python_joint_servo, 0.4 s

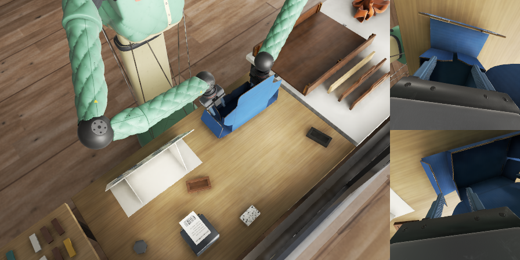R joints 73 28 -110 121 47 -64 103, 533 58 140, 18 23 -96, -5 97 22, 53. L joints 74 62 -116 121 59 -61 -19, 535 316 85, 0 0 -100, 100 3 0, 84. Torso joints 902. Base. Camera 1163 -440 1333, -43 25 -87, 57 82 -5
right.servo_j([1.267, 0.492, -1.928, 2.117, 0.815, -1.121, 1.801])
right.gripper.move(0.053)
left.servo_j([1.284, 1.076, -2.017, 2.106, 1.032, -1.066, -0.338])
left.gripper.move(0.084)
torso.move(0.902)
base.move(0.000, 0.000, 0.000)

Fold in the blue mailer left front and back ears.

right.servo_j([1.224, 0.654, -1.900, 2.173, 0.935, -0.863, 1.651])
right.gripper.move(0.105)
left.servo_j([1.280, 1.075, -2.018, 2.103, 1.030, -1.060, -0.339])
